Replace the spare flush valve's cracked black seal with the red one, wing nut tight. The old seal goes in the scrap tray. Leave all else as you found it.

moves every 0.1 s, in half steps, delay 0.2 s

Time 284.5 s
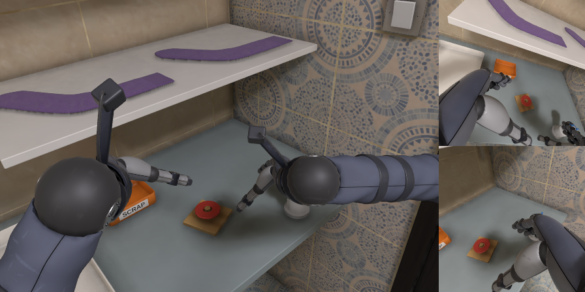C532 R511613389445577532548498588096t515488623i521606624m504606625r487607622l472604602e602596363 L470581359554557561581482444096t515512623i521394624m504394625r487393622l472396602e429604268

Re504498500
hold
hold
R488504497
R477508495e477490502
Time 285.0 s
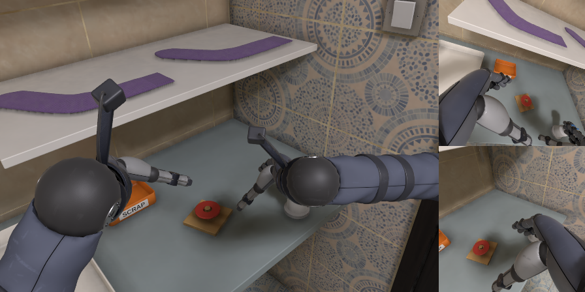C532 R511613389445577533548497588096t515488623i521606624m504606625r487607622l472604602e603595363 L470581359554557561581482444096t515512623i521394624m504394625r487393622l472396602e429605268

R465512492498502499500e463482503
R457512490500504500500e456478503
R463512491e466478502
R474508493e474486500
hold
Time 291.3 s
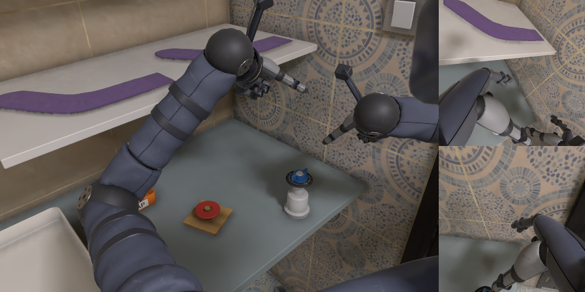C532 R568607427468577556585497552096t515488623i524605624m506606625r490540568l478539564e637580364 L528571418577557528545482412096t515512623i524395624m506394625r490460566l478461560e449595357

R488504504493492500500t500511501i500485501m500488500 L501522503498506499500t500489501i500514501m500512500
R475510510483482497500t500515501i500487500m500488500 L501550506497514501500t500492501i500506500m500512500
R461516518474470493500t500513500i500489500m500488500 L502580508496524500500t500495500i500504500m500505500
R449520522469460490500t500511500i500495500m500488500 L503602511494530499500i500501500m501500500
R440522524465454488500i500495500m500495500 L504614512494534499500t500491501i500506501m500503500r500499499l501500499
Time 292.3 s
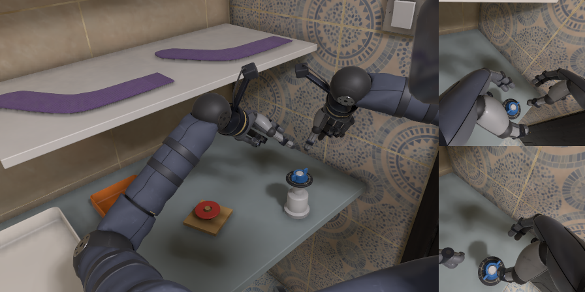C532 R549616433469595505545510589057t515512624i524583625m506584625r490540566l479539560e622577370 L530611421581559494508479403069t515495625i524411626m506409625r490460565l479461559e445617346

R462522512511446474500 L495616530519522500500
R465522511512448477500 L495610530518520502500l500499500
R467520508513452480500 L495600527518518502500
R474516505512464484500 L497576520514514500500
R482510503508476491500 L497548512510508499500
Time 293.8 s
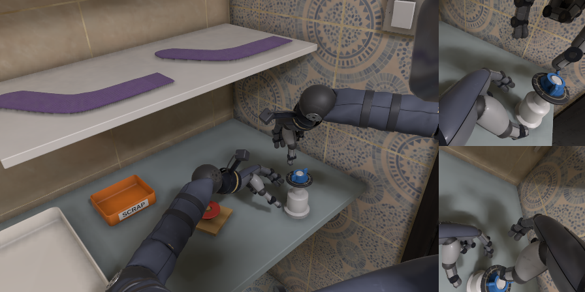C532 R535627438499600506480494598058t515510625i524583625m506584625r490540566l478539559e613579372 L532655431577562485482500402068t515495625i524411626m506412625r490460566l479461559e458632341

R498510499 L539510491t500498500i500504500m500505500
L522504495i500504500m500505500
Lt500498500i500504500m500505500
L503500499i500505500m500505500
Lt500498500i500505500m500505500
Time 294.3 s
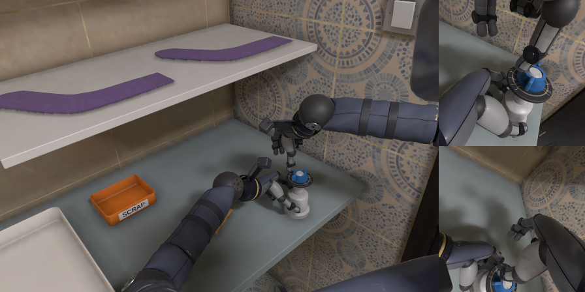C532 R535631437499600506479494598058t515510625i524583625m506584625r490540566l478539559e612580372 L543658429577562485482500402058t515492625i524418626m506420625r490460566l479461559e462634342

L500500500t500497500i500505500m500505500
Li500505500m500505500
R500500500 Lt500497500i500506500m500501500
Lt500502500i500506500
Li500503500m500499500
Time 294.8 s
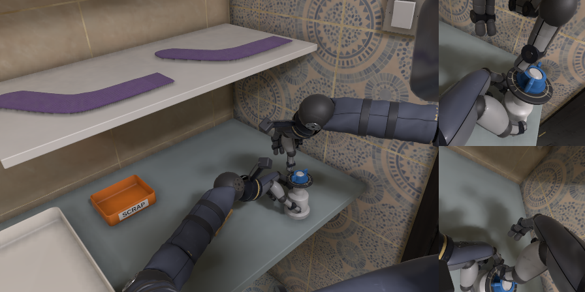C532 R535631437499600506479494598058t515510625i524583625m506584625r490540566l478539559e612580372 L543658429577562485482500402051t515490625i524424626m506425626r490460566l479461559e462634342

Lt500488499i499506499m500507498r500500499l500500499
R501502498 Lt501474496i499510497m500512496r500500497l500500497
R500512496 L500504500t502465493i498514496m500516495
R501522494 L500510500t502467493i498514496r500500497l501500497
R502522489498500499500 L500510500t502466493i498517496m499517495r500500497l501499498
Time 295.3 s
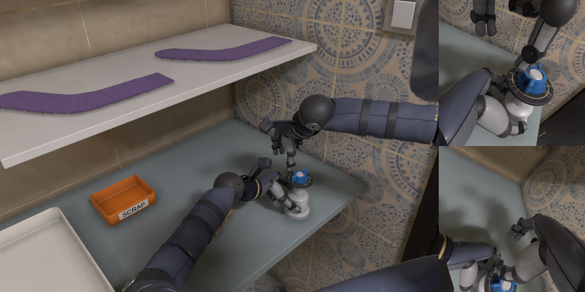C532 R535631437499600506479494598058t515510625i524583625m506584625r490540566l478539559e613581372 L543658429577562485482500402047t515489625i524428625m506427625r490460564l479461558e462634342

R504516486497500501500 L500512500l501499498
R506508483496500500500 Lr500500497l500499498
R511506479494500499500
R515502479494500499500t500497500 Lr500500497l500500498
R520502482496500500500t499497500
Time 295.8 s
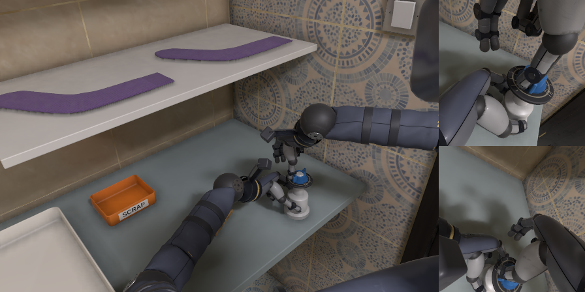C532 R536635432499600503479497598056t515512625i524583625m506584625r490540566l478539559e615582371 L543658429578561486481501402046t516489625i524428625m506427625r490460560l479459554e462634342

R521500489 Lt500466492r500499498l500499498
R517500496498500499500t498497500
R509500501
Lr499499499l500499499
hold
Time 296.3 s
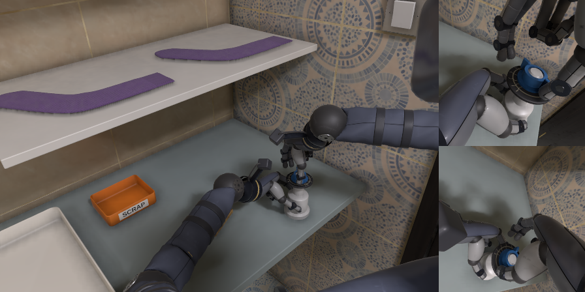C532 R541636429500600501479499598058t516511625i524583625m506584625r490540566l478539559e619582370 L543658429578561486482501402046t516489625i524428625m506428625r490459558l478459552e462634342

Rt498498499
Lr500499499
Rt497499499
R501502503
hold
Rt498500500
Rt498501500 Lt499466492
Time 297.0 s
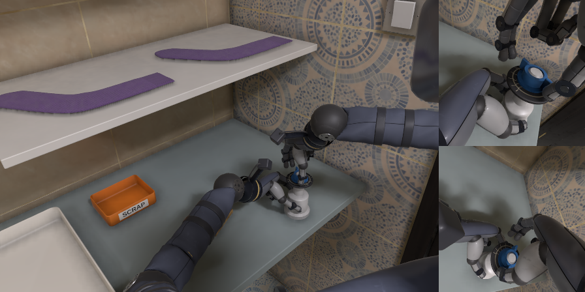C532 R541636429500600501479499598060t515509624i524583625m506584625r490540566l478539559e619582370 L543658429578561486482501402046t516489624i524428625m506428625r490458556l478458551e462634342

hold
Rt498502501
R505500503
R516500505
R527500510500502500500 L498510499
R534500517 L498508499
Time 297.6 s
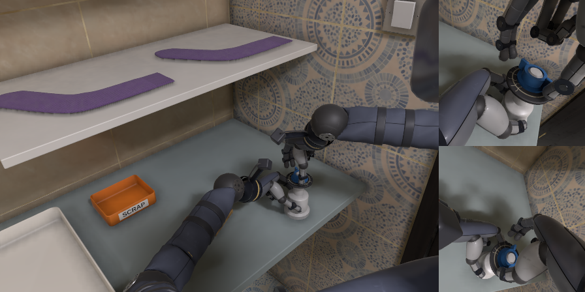C532 R543635430500600501479499598059t515509625i524583625m506584625r490540566l478539559e621582370 L543658429578561486482501402046t516489624i524428625m506427625r490458556l478458551e462634342

R530500531503502502500t498502500 Lt498466493
R521498546508504503500 L498506499
R501496552511504502500t498502499
R473496547511504502500t499502499 L498506499
R454498528507504500500 L498504499
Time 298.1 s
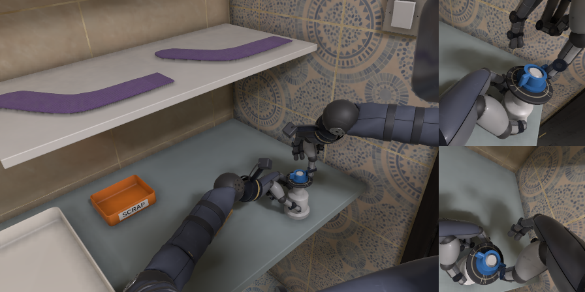C532 R548635439499600506482494598060t514509625i524583625m506584625r490540566l478539559e622582370 L543658429577562486482500402046t515489624i524428625m506427625r490458556l478458551e462634342

R442500502503504499500 L499504497
R449500476497504501500t502503500
R466502453493504500500t504502500
R493504444491504499500t505499501
R521504447489504498500t505496501e535506493 Lt501466493i499514497
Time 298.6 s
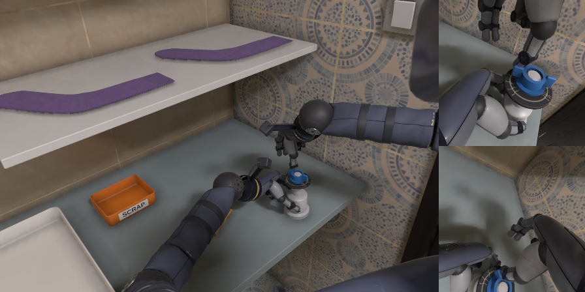C532 R536634436499600505486495599053t513515624i524583625m506584625r490540566l478539559e612582372 L543658429578562486482500402046t514490624i524429625m506428625r490458556l478458551e462634342

R546502467491504499500t503495501e545504492
R560502490496504500500t501494500 Le495496504
R555500518503504499500t499495500 Lt501465492i498515496
R540498541507502500500t497496500
R516496554509502501500t496498500
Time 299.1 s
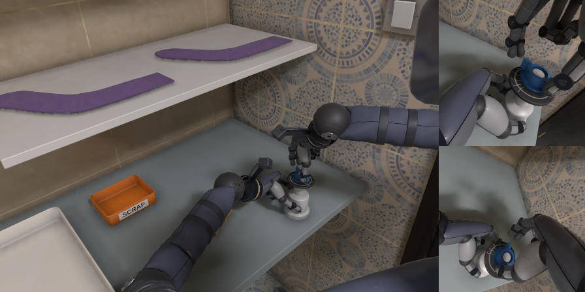C532 R548635433500600503490497599060t519508625i524583625m506584625r490540566l478539559e622582370 L543658429577562486482500402046t516489624i524428626m506428625r490458556l478458551e461633342

R489496556509504501500t495501500
R461496540509504501500t495503500
R446498516504504500500t497506500
R445500490500504500500t500506500
R454502464496504500500t504505500
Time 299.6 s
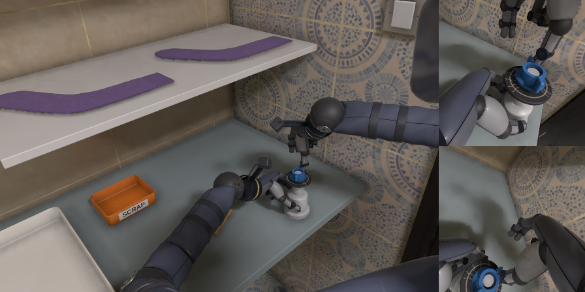C532 R541633443499600508493492599059t509509624i524583625m506584625r490540566l478539559e614582372 L542658429577562486482500402046t515490624i524429625m506428625r490458556l478458551e461633342

R476504448491504499500t505501500
R505506442488504500500t506497500
R535504456490504501500t504495500
R554500474494504501500t502494500
R558500501500504500500t500494500
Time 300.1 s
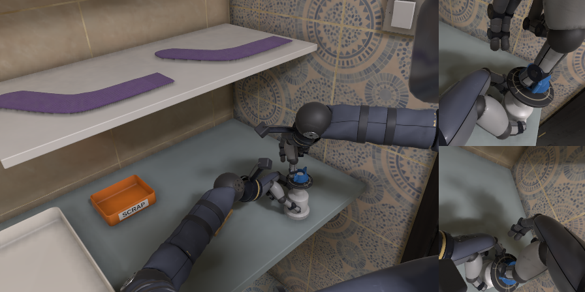C532 R541634430499600501497499600055t518514624i524583625m506584625r490540566l478539559e615582371 L543658429578562486482500402046t515490624i524429625m506428625r490458556l478458551e461633342

R552498530506504499500t498495500
R529498548508504498500t496497500
R502496558510504499500
R474496550509502501500t496502500
R452496532506502501500t497505500
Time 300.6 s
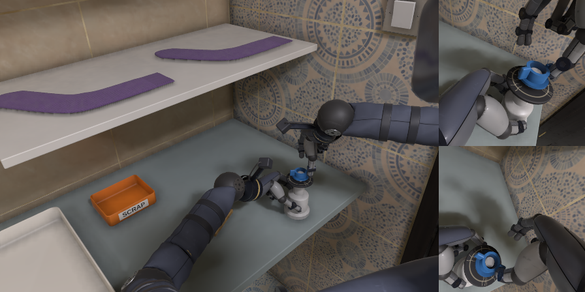C532 R549633441500600507501493600064t516505624i524583625m506584625r490540566l478539559e620582370 L543658429577562486482500402046t516489624i524429625m506428625r490458556l478458551e461633342

R443498505503504499500t499506500
R446500476496504500500t502505501
R465504455493504500500t504502501
R491504443490504501500t505498501e507506500 Lt502466493m500515495
R519506446490504501500t504495500
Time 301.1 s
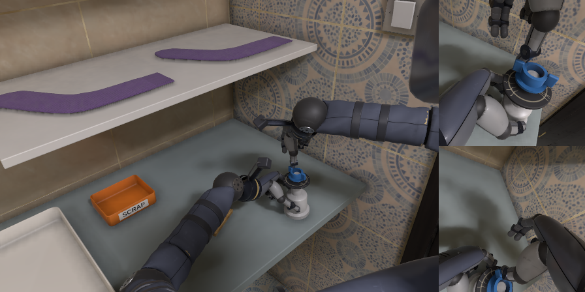C532 R538633438500600506504494600053t512516624i524583625m506584625r490540566l478539559e609581372 L543658428578561486482500402046t514490624i524429625m506428625r490458556l478458551e461633342

R545504462493504500500t502494500
R552500485496504500500t500497500
R548498506500502500500t499499500
R535500519503502499500
R520500522504502500500
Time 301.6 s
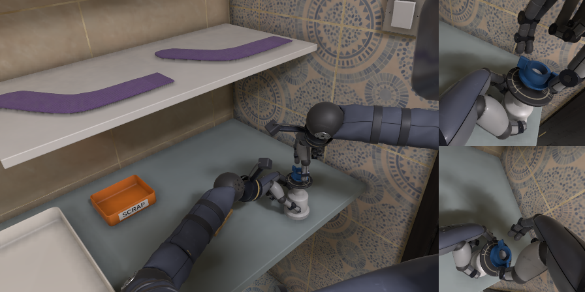C532 R549633431500600502507498600059t515510625i524583625m506584625r490540566l478539559e620582370 L543658429577562485482500402046t515490624i524429625m507428625r490458556l478458551e461633342

R502500504502502501500
R486500473496500500500
R473500464496500500500t500505500i500495500m500495500
R466500479497500501500
R472500492i500495500m500495500 Lt502465493
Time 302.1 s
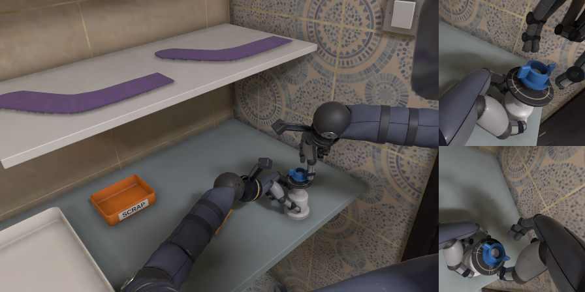C532 R546633428500600501508499600054t515512625i524581625m506581625r490540566l478539559e620582370 L543658429577562485482500402046t515490624i524429625m507428625r490458556l478458551e461633342

R485500498t500504500i500495500m500495500
R497500501t500504500i500495500m500495500
Rt500504500i500495500m500495500
Rt500504500i500495500m500495500 L500502500
Rt500504500i500495500m500495500
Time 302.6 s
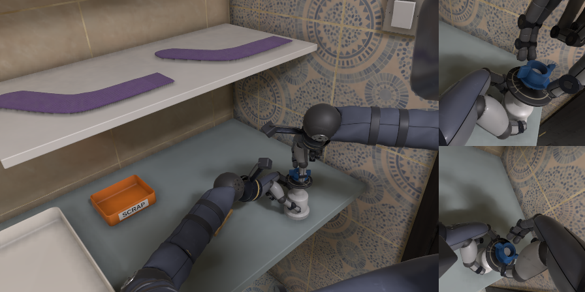C532 R544633427500600500508500600040t515518625i524573625m506574625r490540566l478539559e617582371 L543658429577562485481500402046t515490624i524429625m507428625r490458556l478458551e461633342

Rt500504500i500495500m500495500
Rt500505500i500495500m500495500
Rt500505500i500495500m500495500
Rt500505500i500495500m500495500
Rt500501500i500499500m500495500
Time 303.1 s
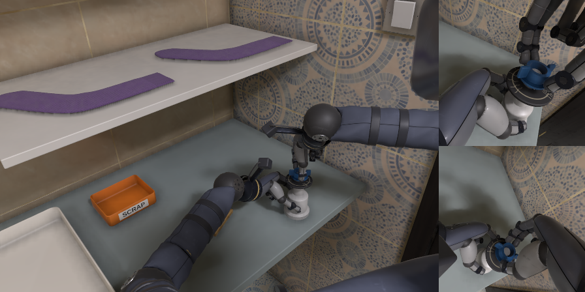C532 R544633427500600500508500600027t515524625i524566626m506566626r490540566l478539559e617582371 L543658429577562485481500402046t515490624i524429625m507428625r490458556l478458551e461633342

Rt500502500i500499500m500499500
Rt501513497i499494499m500495498r500500499
R500500500500492500500t502525492i498488496m500490495r500500497l501500497
R500500500500476500500
R502500501500466500500t502523493i498487496m500489496r500500497
R500498500500462500500r500500497l501501498
